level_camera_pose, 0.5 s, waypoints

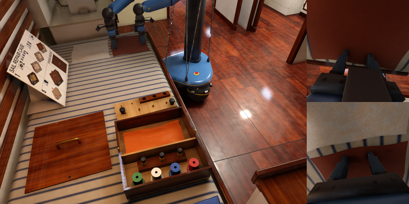R -326 741 1354, 0 100 0, -21 0 98, 54. L -130 741 1394, -1 100 0, -21 0 98, 54. Base. Camera 1484, -5 70 71, 100 7 0
R418685588500600500479500598054 L467685598499600500479500598054 B500500500

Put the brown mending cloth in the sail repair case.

R418686588500600500479500598038 L467686598500600500479500598038
